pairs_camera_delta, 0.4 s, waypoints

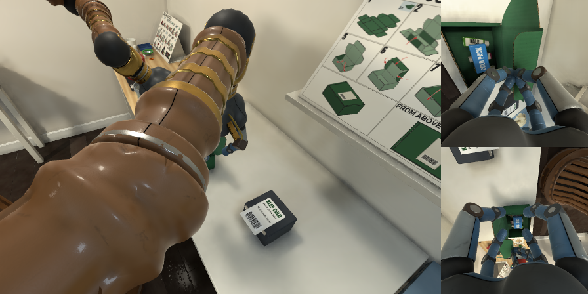R -23 -8 557, -13 57 81, -91 -38 13, 59, tips 0 -40 179, 39 0 179, 0 39 179, -39 0 179. L -127 -136 743, 51 38 77, 18 -92 34, 3, tips 0 12 178, 10 0 179, -1 -10 179, -12 2 178. Base. Camera 651, 3 -72 -70

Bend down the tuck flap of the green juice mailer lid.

R: position x=+0 y=+0 z=+0 rotation rx=+0.0 ry=+0.0 rz=+0.3 grip=+1 thumb thumb_x=+0 thumb_y=+0 thumb_z=+0 index index_x=+0 index_y=+0 index_z=+0 middle middle_x=+0 middle_y=+0 middle_z=+0 ring ring_x=+0 ring_y=+0 ring_z=+0 | L: position x=+9 y=+20 z=+28 rotation rx=+2.3 ry=+2.8 rz=-2.8 grip=-2 thumb thumb_x=+0 thumb_y=-8 thumb_z=-4 index index_x=-14 index_y=-1 index_z=-8 middle middle_x=+1 middle_y=+14 middle_z=-8 ring ring_x=+14 ring_y=-3 ring_z=-7 | base forward=-1 left=+0 turn_left=+0.0
